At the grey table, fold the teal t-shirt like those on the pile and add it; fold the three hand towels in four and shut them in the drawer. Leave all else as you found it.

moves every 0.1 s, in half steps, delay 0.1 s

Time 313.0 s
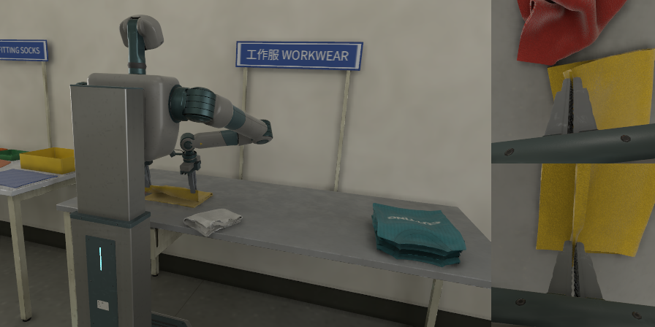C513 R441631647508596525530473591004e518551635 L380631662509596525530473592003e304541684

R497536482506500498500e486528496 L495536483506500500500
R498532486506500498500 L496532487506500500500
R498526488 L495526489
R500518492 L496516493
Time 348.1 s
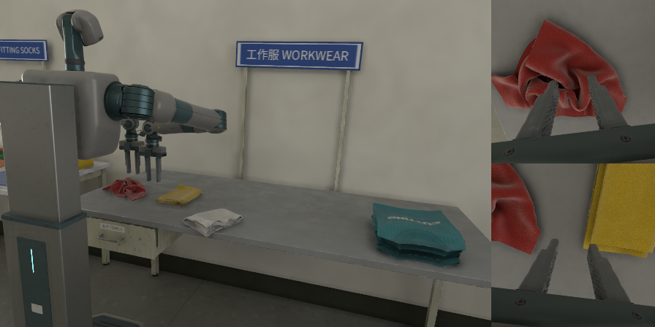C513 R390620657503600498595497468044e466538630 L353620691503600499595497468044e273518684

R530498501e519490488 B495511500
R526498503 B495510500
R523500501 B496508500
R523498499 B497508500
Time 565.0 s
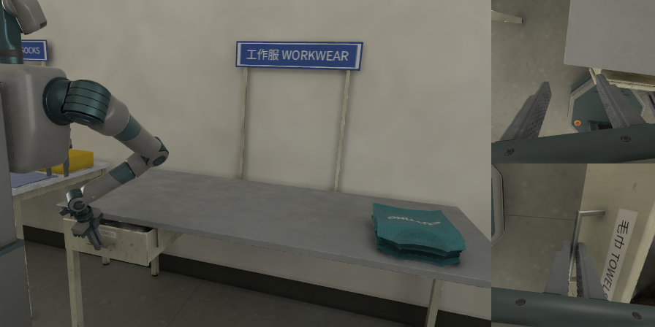C513 R351675586512592538527460588010e410566583 L287610626500600500600500498069e211508611

R511498551e527502492
R509498543e522504491
R506498536
R502498529
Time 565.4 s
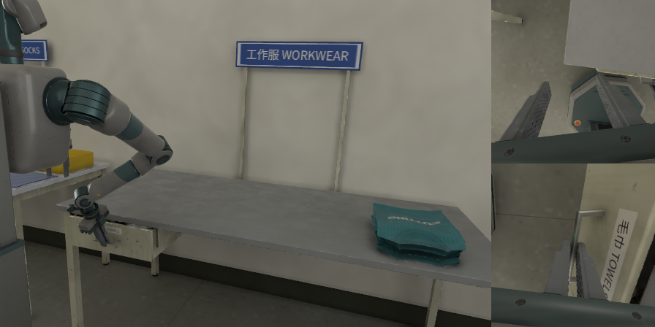C513 R353675594512592538527460588010e414565582 L287610626500600500600500498069e211508611

R501498523
R499498517
R498498515
R497498511
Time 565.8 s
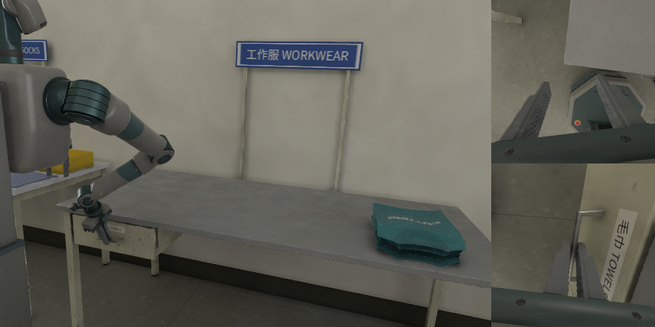C513 R354675597512592538527460588010e415564582 L287610626500600500600500498069e211508611

hold
hold
R500498506
R502498508
hold
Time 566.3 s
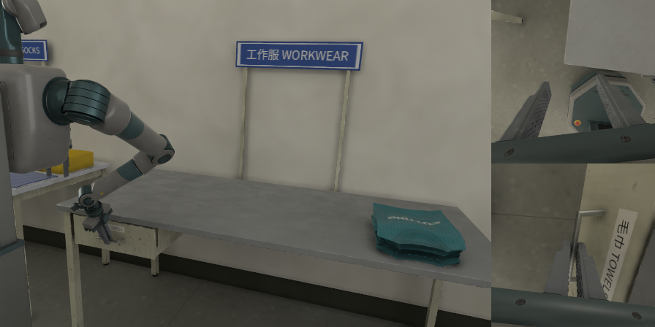C513 R355675597512592538527460588010e415564582 L287610626500600500600500498069e211508611

R505498509
hold
hold
R503498503504498499510
R502498499504498499516
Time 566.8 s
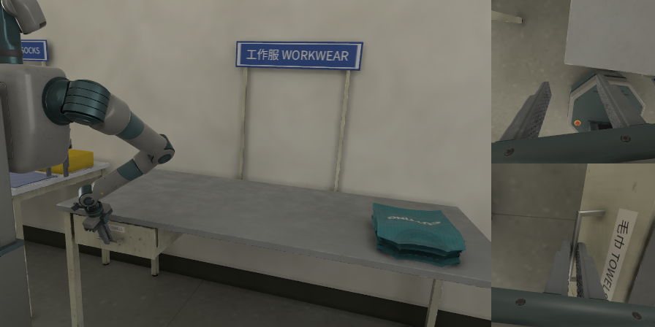C513 R355675598512592538527460588020e415564582 L287610626500600500600500498069e211508611

R498500492
hold
R497490490
R498480488
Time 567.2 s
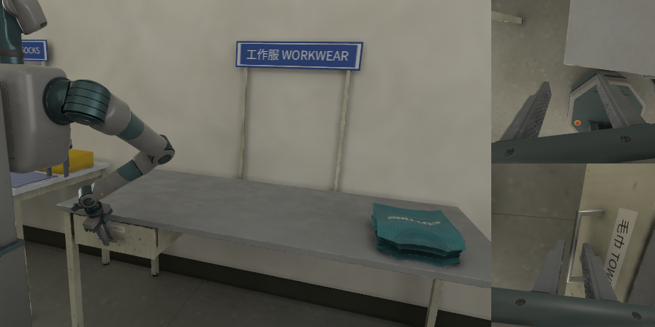C513 R355675597512591539526459587026e415565582 L287610626500600500600500498069e211508611

R498470486
R497464482
R494458481
R496452478500500500503
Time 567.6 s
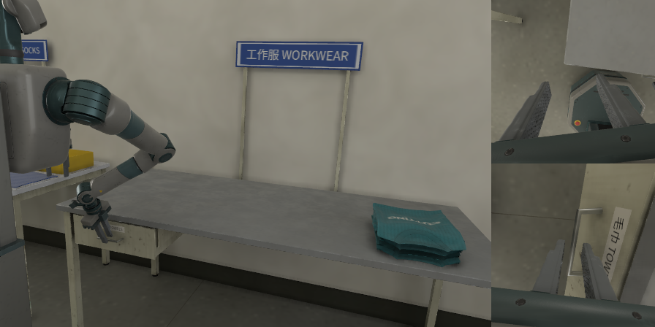C513 R354669595512591539526459587026e416562583 L287610626500600500600500498069e211508611

R493446477498500501500e502470514
R494440475496500501506e503464516
R491432471494500502500e503458518
R491428469492500502506e507456517
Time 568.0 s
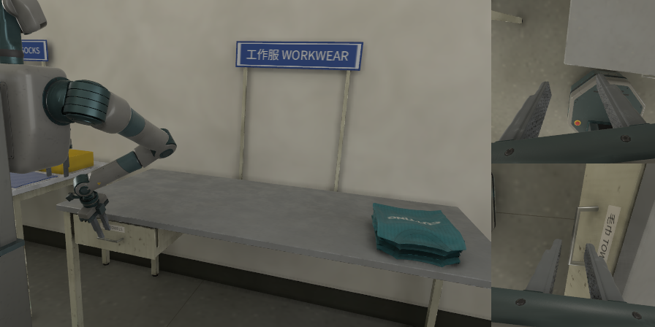C513 R353659591511592538526461588035e417557585 L287610626500600500600500498069e211508611

R493428471492500502500
R497428476490502503504
R506432479489508505500
R520436484489514505505
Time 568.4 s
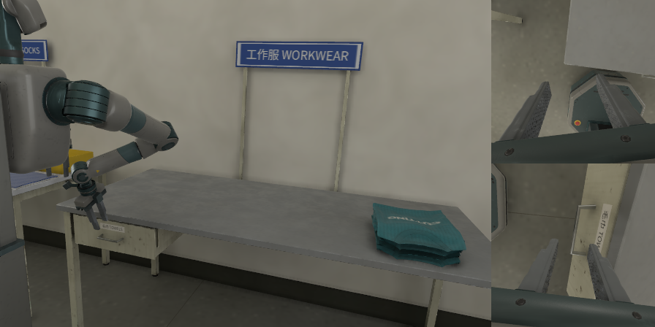C513 R352647587509594533528466590045e419549587 L287610626500600500600500498069e211508611

R539440482490518507500
R555442482490520509505e573450485
R571444479488522510500e588448474
R582446475488522510505e604446463
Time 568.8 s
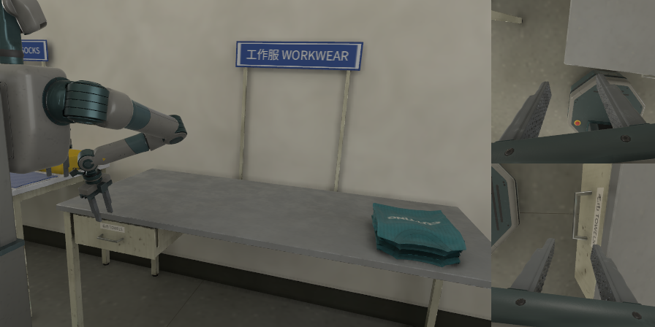C513 R358638584508596527538472588055e427544586 L287610626500600500600500498069e211508611

R592448473488522508500e612448450 Le504494501
R598450473488522508505e617448438
R599452475488522508500e617444430
R595456476488524510500e611444423 L501498498
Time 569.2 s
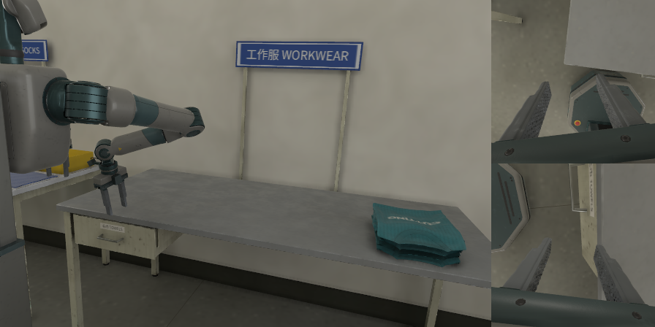C513 R376629580506598518552482583065e451533575 L287610626500600500600500498069e211507611

R590458479490522507500
R585460483492522507505
R581462486493520504500
R580464489493520504500e571454423
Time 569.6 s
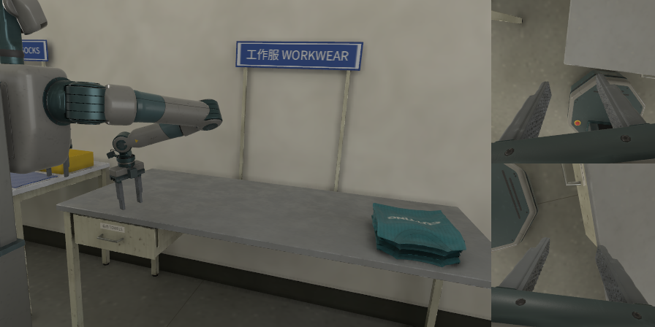C513 R391622577503599512563489577070e467524562 L287610626500600500600500498069e211507611

R579466491492520502500e562452427
R577468494492520502505
R576470496492518502500
R574472497492518502500
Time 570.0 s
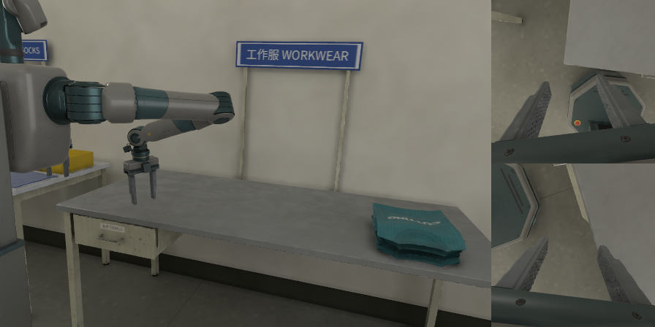C513 R403617576503600508571493570075e475518552 L287610626500600500600500498069e211507611

R568474498494516502500
R566476499494516502503
R561480501496514501500
R556482500496514501500
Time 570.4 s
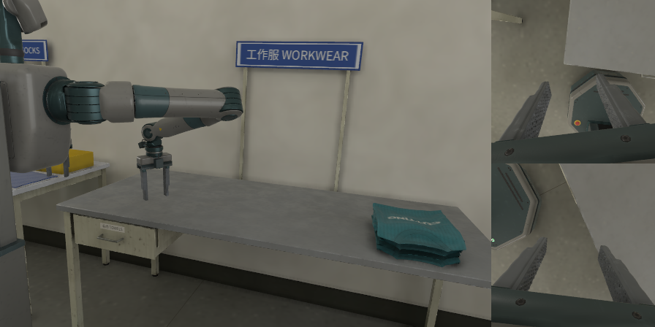C513 R416612576501600503578497562078e484513537 L288610626500600500600500498069e211507612

R552484501496512501500e518484457
R546486501496510501500e514484464
R540490501496508501500
R532490501498508501503
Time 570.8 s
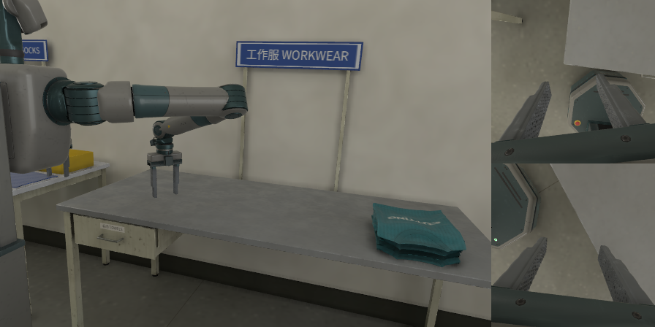C513 R424610577500600501582499557078e488511529 L288610626500600500600500498069e211508611

hold
R510496499
hold
R501498498500500500500
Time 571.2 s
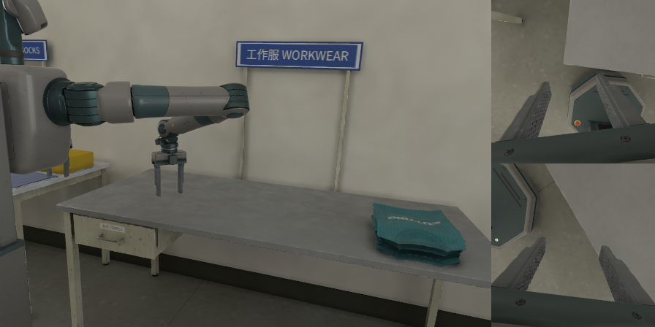C513 R427610577500600501583500555081e488511527 L288610626500600500600500498069e211508611

R499498498
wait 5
R498498499
hold
hold
hold
E498499
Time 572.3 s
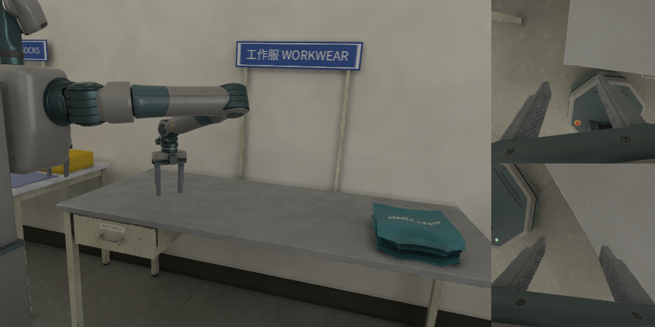C513 R427609577500600500583500555081e488511527 L288610626500600500600500498069e211508611

E482491
E452476
E420461
E397450
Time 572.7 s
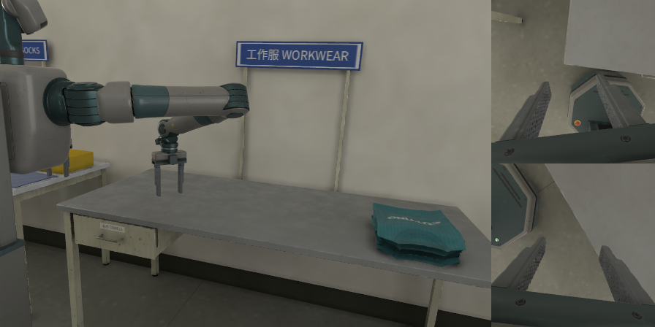C513 R427609577500600500583500555081e488511527 L288610626500600500600500498069e211508611

E393448
E408455
E440471
hold
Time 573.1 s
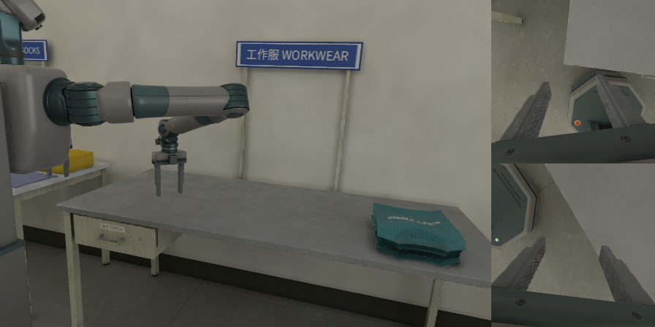C513 R427609577500600500583500555081e488511527 L288610626500600500600500498069e211508611

hold
hold
hold
hold
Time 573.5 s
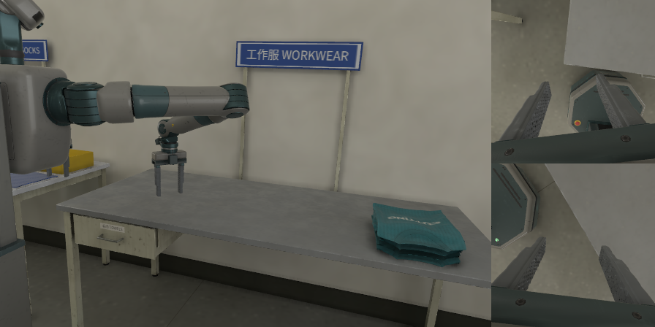C513 R427609577500600500583500555081e488511527 L288610626500600500600500498069e211508611

hold
hold
hold
hold
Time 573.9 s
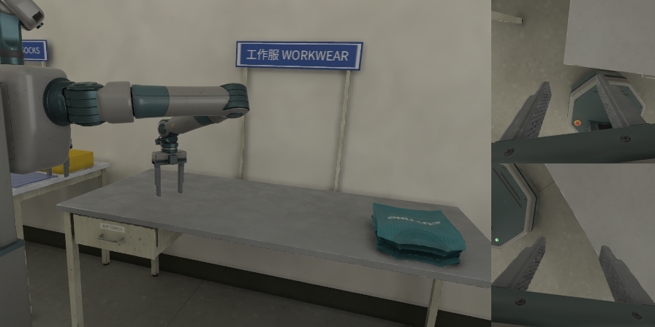C513 R427609577500600500583500555081e488511527 L288610626500600500600500498069e211508611

hold
hold
hold
hold
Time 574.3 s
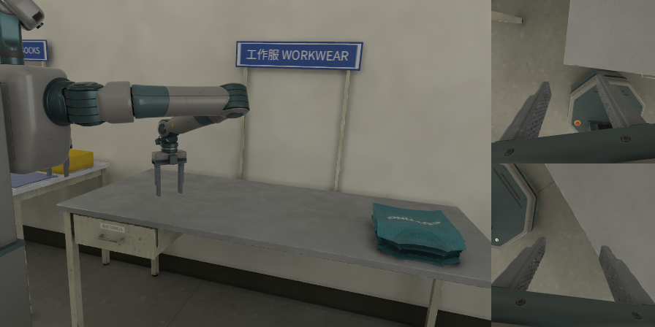C513 R427609577500600500583500555081e488511527 L288610626500600500600500498069e211508611

done
